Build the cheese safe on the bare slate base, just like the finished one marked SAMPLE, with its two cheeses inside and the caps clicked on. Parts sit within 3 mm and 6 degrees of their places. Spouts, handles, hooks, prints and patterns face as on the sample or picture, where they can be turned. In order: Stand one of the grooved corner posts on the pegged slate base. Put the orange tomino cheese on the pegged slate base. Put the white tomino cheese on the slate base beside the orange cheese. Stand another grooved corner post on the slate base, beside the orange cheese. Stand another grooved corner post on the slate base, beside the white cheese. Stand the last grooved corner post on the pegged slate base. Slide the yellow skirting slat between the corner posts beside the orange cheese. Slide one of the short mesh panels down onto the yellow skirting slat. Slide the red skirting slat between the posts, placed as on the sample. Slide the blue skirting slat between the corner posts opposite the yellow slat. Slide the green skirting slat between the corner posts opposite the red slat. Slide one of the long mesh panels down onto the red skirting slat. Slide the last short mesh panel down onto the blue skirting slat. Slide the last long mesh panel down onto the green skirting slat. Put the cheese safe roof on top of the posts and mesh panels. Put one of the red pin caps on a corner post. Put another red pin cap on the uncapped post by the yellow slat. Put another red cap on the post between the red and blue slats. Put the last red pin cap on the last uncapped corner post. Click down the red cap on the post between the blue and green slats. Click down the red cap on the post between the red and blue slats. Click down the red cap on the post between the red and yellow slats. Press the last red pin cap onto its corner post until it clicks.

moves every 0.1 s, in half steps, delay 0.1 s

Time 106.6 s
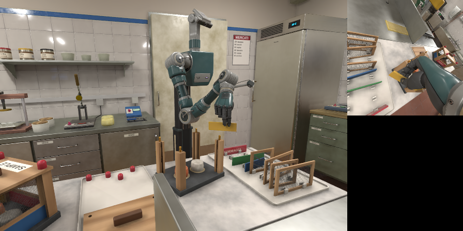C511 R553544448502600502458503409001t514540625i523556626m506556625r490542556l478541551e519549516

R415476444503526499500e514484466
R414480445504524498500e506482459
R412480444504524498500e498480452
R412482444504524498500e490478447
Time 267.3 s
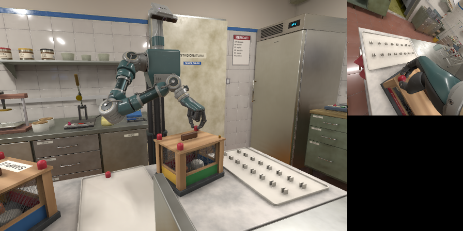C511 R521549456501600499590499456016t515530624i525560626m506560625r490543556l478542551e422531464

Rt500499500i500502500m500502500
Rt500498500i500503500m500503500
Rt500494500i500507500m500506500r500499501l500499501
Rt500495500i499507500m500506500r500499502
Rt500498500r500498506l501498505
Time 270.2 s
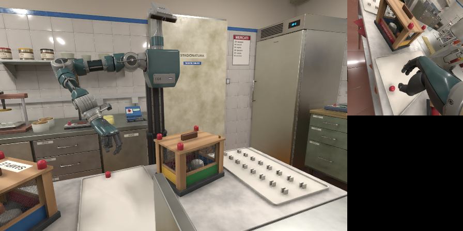C511 R428569430501600499589499455032t515523624i524570626m506570625r490540566l478539560e357479491

R478572498
R495550501
R501530503
R502514504
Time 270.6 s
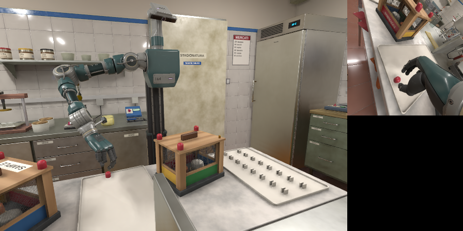C511 R424582429501600499590499455032t515523624i524570626m506570625r490540566l478539560e359488491

R502504504
R502498501500500500500
hold
R503498502
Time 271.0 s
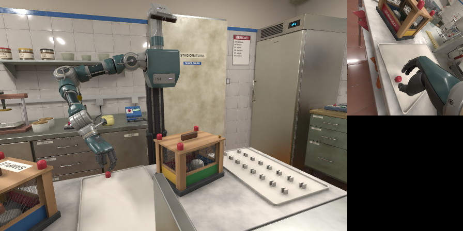C511 R424584429501600499590499455032t515523624i524570626m506570625r490540566l478539560e359490491

hold
hold
hold
R503496502
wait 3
R505508503
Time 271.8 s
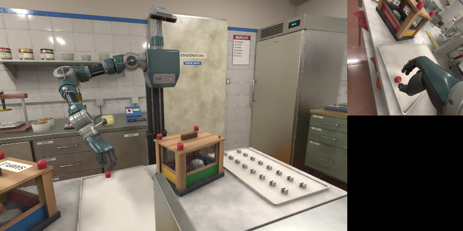C511 R424583429501600499590499455032t515523624i524570626m506570625r490540566l478539560e359490491

R507518504
R505524503
R503524502
R502522504
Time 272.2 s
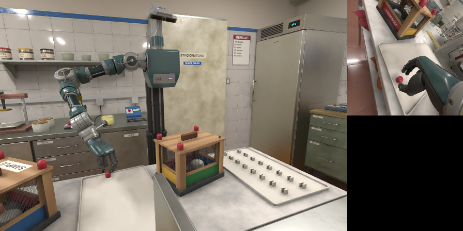C511 R424586429501600499590499455032t515523624i524570626m506570625r490540566l478539560e360493491

R502516504
hold
R503500502
Rt500503500i500496500m500497500
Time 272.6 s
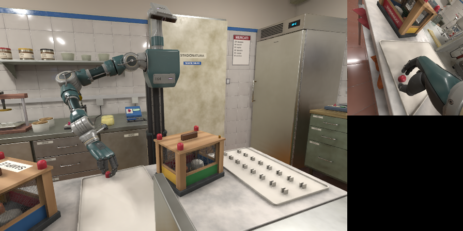C511 R424590429501600499589499455032t515523624i524570626m506570625r490540566l478539560e361496492

Rt500505500i500494500m500495500
Ri500494500m500495500
Rt500504500i500494500m500495500
Rt500504500i500494500m500495500
Rt500504500i500494500m500495500
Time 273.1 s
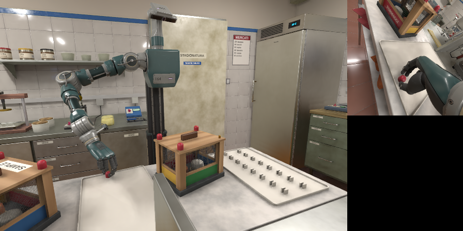C511 R425590429501600499589499455021t515528624i524564626m506565625r490540566l478539560e361496492

Rt500499500i500498500m500495500
Rt500501500i500497499m500499500
Rt501507498i499496498m500498499r500500499
Rt501514496i499494498m500497498r500500497l501500497
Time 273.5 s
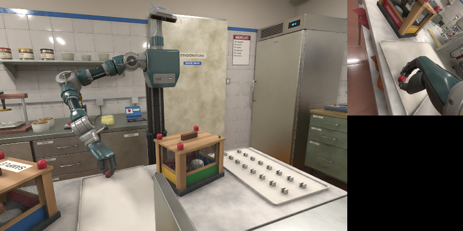C511 R425590429501600499589499455018t515528625i524560626m506561626r490540566l478539560e361496492

R502498504
R502486504m499496498r500500497
R501470503i499493498m499495498r500500497l501500498
R502456501t501510498l501500498
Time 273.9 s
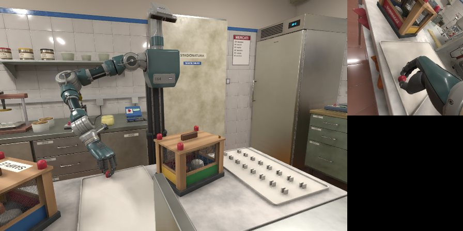C511 R425589429501600500589499455015t515531624i524560626m506561625r490540563l479539557e361495492

R503452502r500500497l500500498
R503460502r500500497l500500498
R503474502t502511497l500500498
R503488502t502512497r500501497l500501498
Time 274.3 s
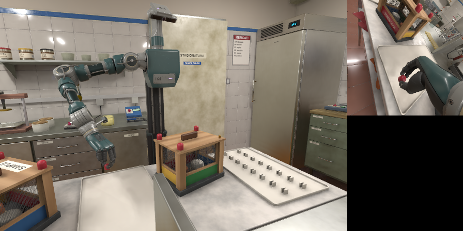C511 R424581429501600499590499455015t515530624i524559626m506561625r490540560l479540554e359488491

Rl500501498
Ri498493498
Rm500495498r499501499l500501499
R502496504t501513496l500501499
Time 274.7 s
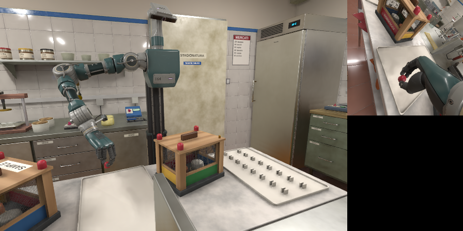C511 R425579429501600499590499455015t515531624i524560626m506561625r490541557l479541552e359487491

R502482504r500501499
R503462502i499492497r500502499
R513440501m500494497
R525422501
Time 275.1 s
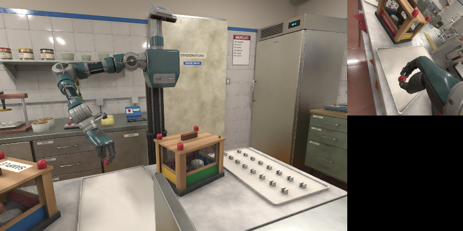C511 R425575429501600499590499455015t515531624i524560626m506561625r490542556l478542551e358484491

R541412502t502514496
R560412501m500495498
R576422502
R588432502
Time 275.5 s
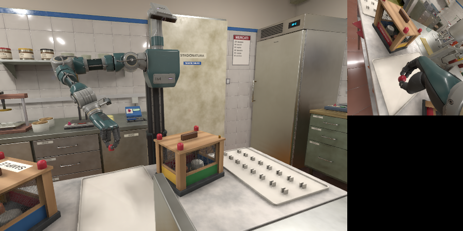C511 R433558429501600499590499456014t515531624i524559625m506560625r490543556l478542551e357476491

R598444501501500498500e526572469
R603454499
R605464500
R608470502
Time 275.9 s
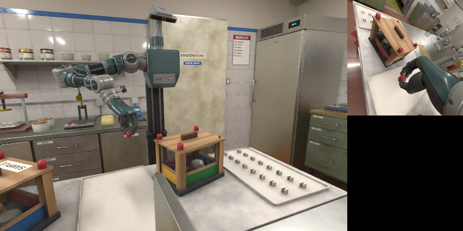C511 R452545429501600500590499456015t515531624i524559625m506561625r490543556l478542551e363491484

R608476502
R610480503
R610484503
R609486501
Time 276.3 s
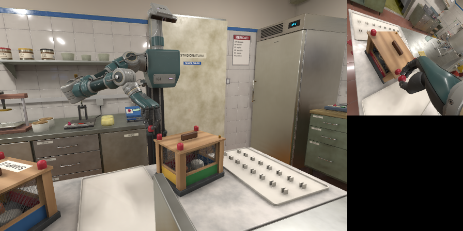C511 R475540428501600500590499456015t515531624i524559625m506561625r490543556l478542551e380508471

R609488501
R610490503
R610492503
R608494502
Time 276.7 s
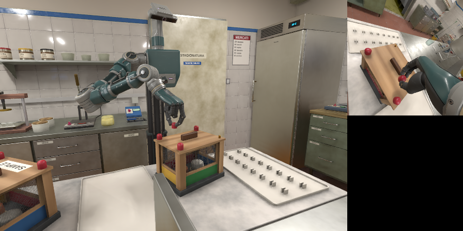C511 R499537428501600500590499456015t515531624i524559625m506561625r490543556l478542551e402517460

R608496502
R609498501
R608504502
R601510503
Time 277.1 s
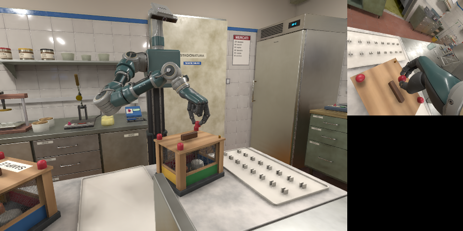C511 R523537428501600500590499456015t515531624i524559625m506561625r490543556l478542551e425519453

R582520503
R560528501
R531528503500500500500
R512524503
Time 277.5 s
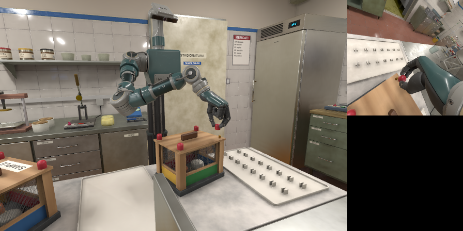C511 R541541428501600500590500456015t515531624i524559625m506561625r490543556l478542551e441519453

R502514504
Rt503515496
hold
hold
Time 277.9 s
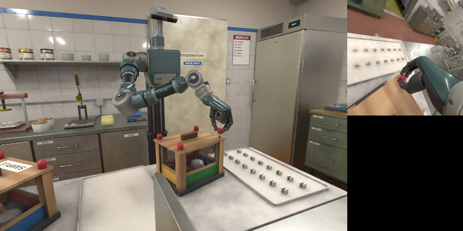C511 R542544428501600501590500456014t515531624i524559625m506561625r490543556l478542551e442520454

Ri498491497
R501500503
hold
R499500502
hold
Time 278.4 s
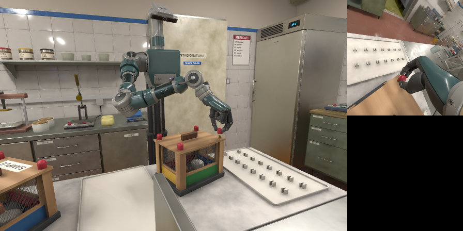C511 R542544428501600501590500456014t516531624i524560626m506561625r490543556l478542551e442520454

R501500503
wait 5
R501506503
R501512503
R499514502
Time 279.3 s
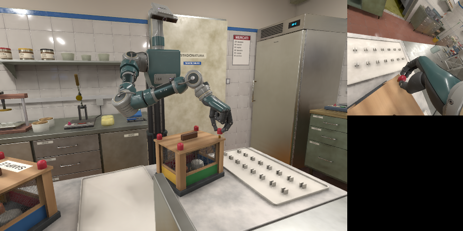C511 R542545428501600501590500456014t516531624i524560626m506561625r490543556l478542551e442521454

R499514502
R501512503
R503510502
hold
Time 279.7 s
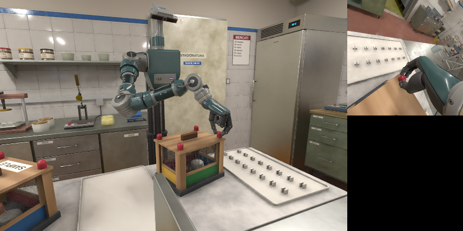C511 R542548428501600501590500456014t516531624i524560626m506561625r490543556l478542551e441522455

R501500503498500499500
hold
hold
R502500504t501511497i498493498m500496499
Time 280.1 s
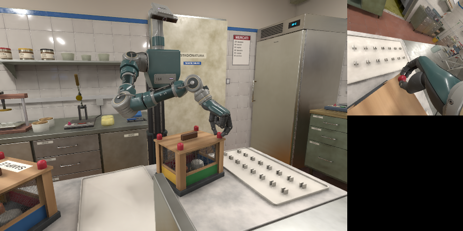C511 R542549428501600500590499456014t516531624i524560626m506561625r490543556l478542551e441522455

R502502504t500504499i499498499m500499499
Rt500499500i500501500m500501500
Rt500499500m500501500
Rt500498500i500502500m500502500
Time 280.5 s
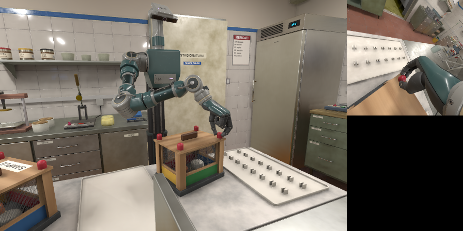C511 R542549428501600500590499456016t515530624i524561626m506562625r490543556l478542551e441522455

Rt500498500i500502500m500502500
Rt500494500i500507500m500506500r500499501l500499501
Rt500496500i500507500r500499502
Rm500504500r500498506l501498505
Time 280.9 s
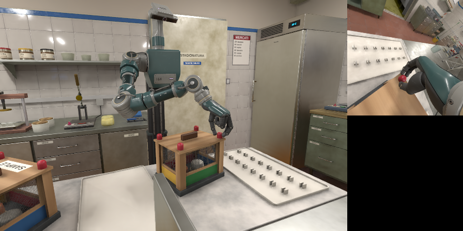C511 R542549428501600500590499456023t515527625i524564626m506565625r490543556l478541551e441522455

R501498503r500499504l501499504
R501488503r500499507l501498504
R501476503l500500504
R502466501r500499504l500500504e504480486
